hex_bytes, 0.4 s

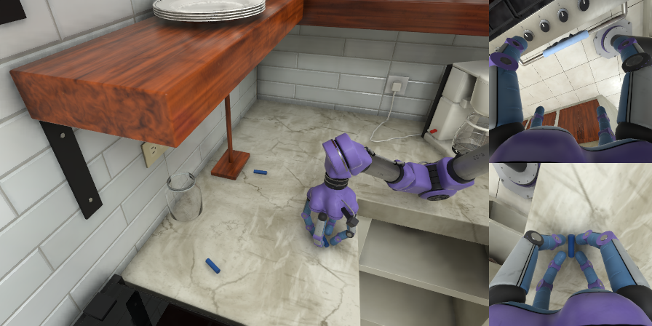R 214 706 595, -5 99 -11, -82 2 56, 34, tips 0 -26 179, 28 0 180, 0 27 179, -26 0 178. L 218 426 -133, 0 100 0, -1 0 100, 195, tips 0 110 179, 110 0 179, 0 -110 179, -110 0 179. Camera 726, -1 60 80, 100 2 0

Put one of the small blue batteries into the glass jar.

8138027A47FE80580DEAF80084B7E078C8027C97FE7B07CB8588097D2800800800800800800000800800800800800800800800800800800800
